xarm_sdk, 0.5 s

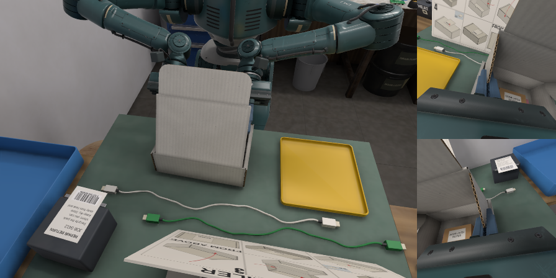R 530 -130 118, 86 -4 -51, -5 -100 -2, 3. L 534 77 126, 89 4 -45, 6 -100 4, 3. Base. Camera 994 70 585, -66 -12 -74, -17 99 -1
right.set_servo_cartesian([529.8, -129.5, 118.0, -177.9, -59.2, -4.9])
right.set_gripper_position(22)
left.set_servo_cartesian([533.7, 77.2, 126.2, 175.4, -63.3, 7.4])
left.set_gripper_position(21)
base.move(0.0, 0.0, 0.0)

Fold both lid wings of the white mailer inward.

right.set_servo_cartesian([520.2, -128.1, 94.6, -177.5, -62.3, -3.7])
right.set_gripper_position(103)
left.set_servo_cartesian([525.6, 76.8, 103.1, 176.0, -74.7, 6.0])
left.set_gripper_position(27)
